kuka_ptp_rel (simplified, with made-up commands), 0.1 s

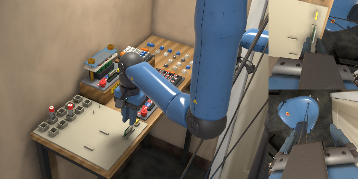R joints 1 -47 129 0 -82 -1, 151 -216 98, 0 0 -100, 0 -100 0, 94. L joints -19 -12 107 0 -95 -67, 345 123 80, 0 0 -100, -100 -7 0, 17. Torso joints 833. Base. Camera -169 864 876, 45 -67 -60, -82 -58 3

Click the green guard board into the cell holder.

L: PTP_REL {A1 0.03, A2 -0.03, A3 -0.04, A4 0.00, A5 0.06, A6 -0.03}
